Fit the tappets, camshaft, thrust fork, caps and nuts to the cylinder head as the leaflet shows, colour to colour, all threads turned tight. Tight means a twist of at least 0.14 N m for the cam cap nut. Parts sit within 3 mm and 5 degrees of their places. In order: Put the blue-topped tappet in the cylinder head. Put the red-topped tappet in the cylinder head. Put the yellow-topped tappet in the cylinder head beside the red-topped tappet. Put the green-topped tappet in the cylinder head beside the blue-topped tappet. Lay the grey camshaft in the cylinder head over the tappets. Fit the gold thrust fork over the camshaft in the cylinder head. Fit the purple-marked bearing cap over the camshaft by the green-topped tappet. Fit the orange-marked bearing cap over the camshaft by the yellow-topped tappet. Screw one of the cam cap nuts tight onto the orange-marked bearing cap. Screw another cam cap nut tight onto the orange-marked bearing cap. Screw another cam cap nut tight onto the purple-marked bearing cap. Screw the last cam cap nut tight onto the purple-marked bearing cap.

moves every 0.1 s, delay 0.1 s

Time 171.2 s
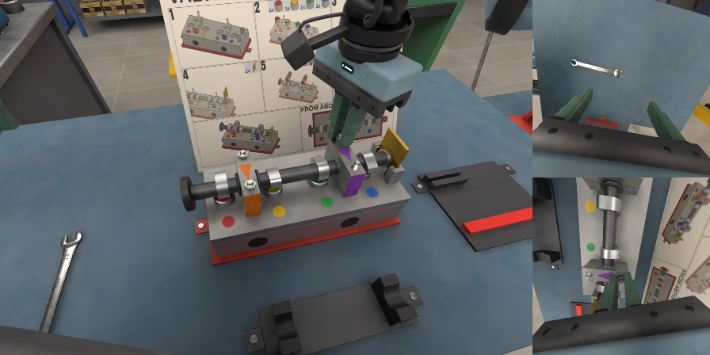C552 R528565320500600500456500590013e591502276 L425551297500600500477500597096e364528263 E508551

R502501500500556500500
R502500500500535500500
R502500500500513499500
hold
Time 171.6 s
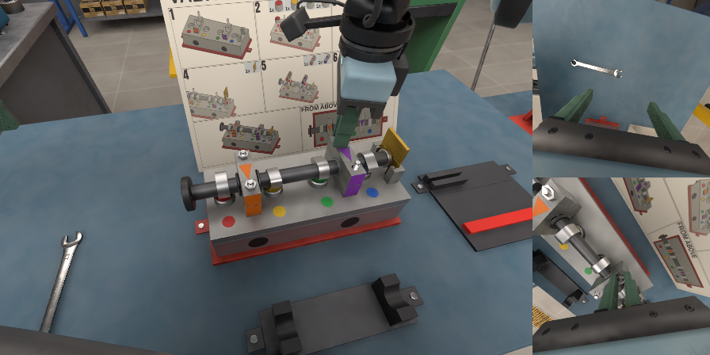C552 R528565320499600500519500598013e589498274 L425551297500600500477500597096e364528263 E508551

hold
R502500500500500500510
R502500500500500500509
hold
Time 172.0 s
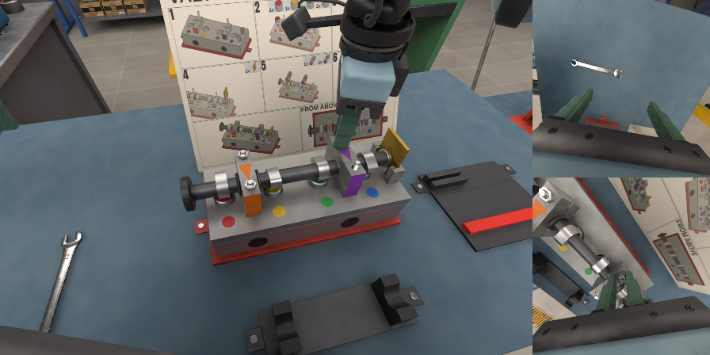C552 R528565320499600500520500598018e589498273 L425551297500600500477500597096e364528263 E508551

R499500500500499499500
R499500500500495499500
R499500500500475500500
R500500500499454500500e505510504
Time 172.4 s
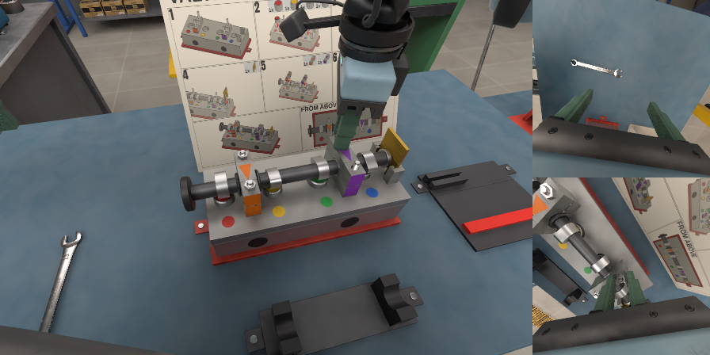C552 R528565320500600500518500598022e588498274 L425551297500600500477500597096e364528263 E508551

R501501500500444500500
R500500500500442500500
R499500500500441500500
R500500501500441500500e503511505
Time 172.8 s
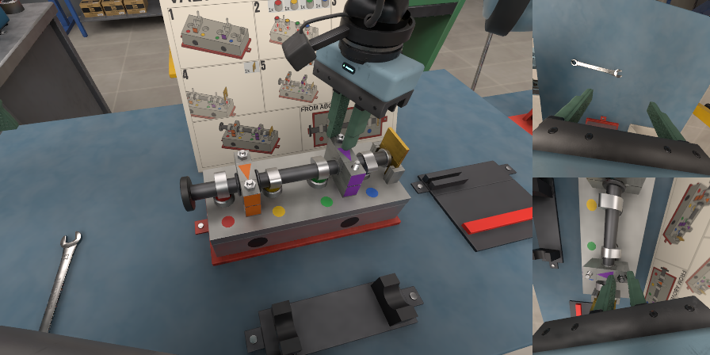C552 R528565320500600500436500577022e591503276 L425551297500600500477500597096e364528263 E508551

R500500500500441500500
R500500500500441500500
R500500500500441500500
R500500500500442500500e502509503
